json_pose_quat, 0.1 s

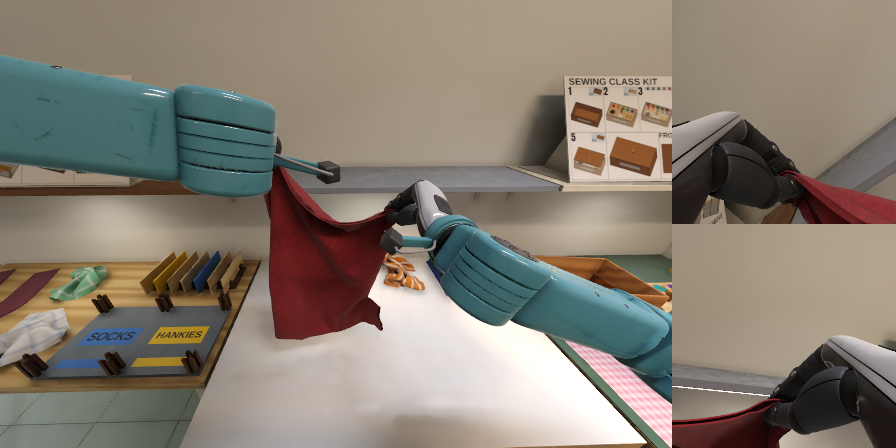R 552 -105 1192, 75 37 -54, 66 -40 64, 0, tips 16 41 125, 21 52 126, 4 48 125. L 560 114 1283, 71 16 -69, -67 -16 -72, 0, tips 18 -44 125, 22 -53 126, 4 -44 124. Base. Head 0 28. Camera 169 0 1367, 89 0 -46, 0 -100 0
{"right": {"position": [0.552, -0.105, 1.192], "rotation": [0.095, 0.693, 0.541, 0.468], "gripper": 0.000, "thumb": [0.016, 0.041, 0.125], "index": [0.021, 0.052, 0.126], "middle": [0.004, 0.048, 0.125]}, "left": {"position": [0.560, 0.114, 1.283], "rotation": [0.306, -0.721, 0.570, -0.249], "gripper": 0.000, "thumb": [0.018, -0.044, 0.125], "index": [0.022, -0.053, 0.126], "middle": [0.004, -0.044, 0.124]}, "base": [0.000, 0.000, 0.000], "head": [-0.001, 0.480]}

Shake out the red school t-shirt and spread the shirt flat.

{"right": {"position": [0.548, -0.108, 1.211], "rotation": [0.144, 0.686, 0.567, 0.434], "thumb": [0.019, 0.075, 0.109], "index": [0.019, 0.029, 0.115], "middle": [0.005, 0.038, 0.119]}, "left": {"position": [0.552, 0.121, 1.280], "rotation": [0.306, -0.706, 0.585, -0.256], "thumb": [0.019, -0.074, 0.109], "index": [0.019, -0.030, 0.115], "middle": [0.005, -0.037, 0.120]}}
